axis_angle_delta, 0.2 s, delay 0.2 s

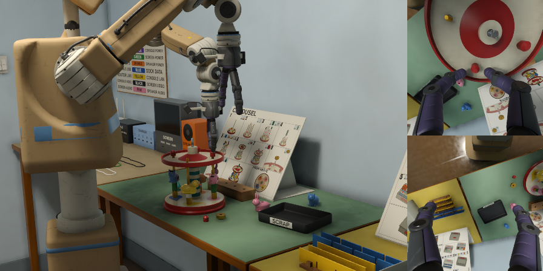R 389 -128 1160, 0 0 -100, 0 100 0, 126, tips 0 -74 146, 0 74 147. L 435 234 980, 0 0 -100, 14 99 0, 29, tips 0 23 146, 0 -23 146. Base. Camera -28 -1507 1356, 24 95 -18, 97 -25 -3

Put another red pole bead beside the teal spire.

right position: 0.0 0.0 0.0
left position: 0.1 -0.1 -1.7; rotation: 0.82 -0.52 -0.24 0.2; gripper: 2.9; thumb: 0.0 0.0 0.0; index: 0.0 -0.1 0.0
base: 0.0 0.0 0.0
